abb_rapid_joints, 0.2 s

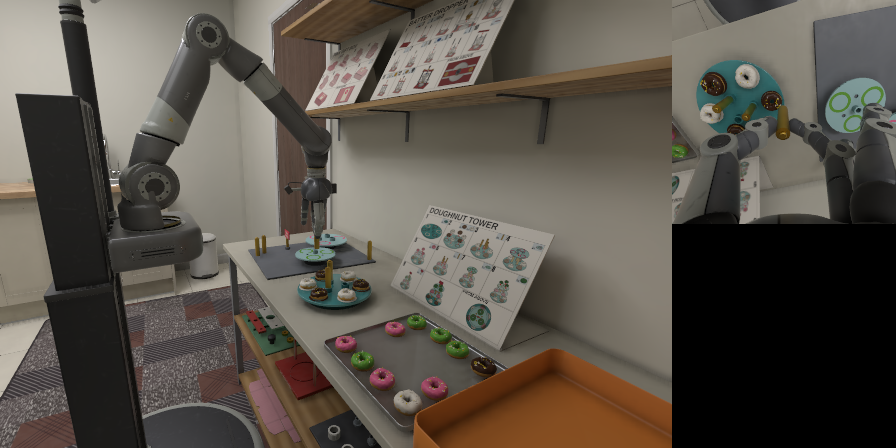R joints -10 20 -9 117 -6 51 -91, 529 20 951, 1 3 -100, 29 96 3, 13, tips 0 -20 175, 30 109 170, 0 15 178, -30 94 177. Torso joints 740. Base. Camera 52 -991 1246, 46 85 -24, 88 -48 0
MoveAbsJ [-9.6,19.6,-9.3,116.6,-6.4,51.0,-91.0], vmax, fine, tool0;
g_MoveTo 12.6;
Set_thumb [0.0,-20.5,175.4];
Set_index [30.3,108.6,169.9];
Set_middle [0.0,15.4,177.8];
Set_ring [-30.3,94.3,176.6];
Set_torso [740.4];
Set_base [0.0,0.0,0.0];

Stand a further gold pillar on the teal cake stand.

MoveAbsJ [-4.7,21.0,-10.8,113.7,-6.2,53.2,-98.2], vmax, fine, tool0;
g_MoveTo 0.2;
Set_thumb [0.0,-12.0,172.6];
Set_index [30.3,108.4,170.2];
Set_middle [0.0,1.8,172.8];
Set_ring [-30.3,94.1,176.8];
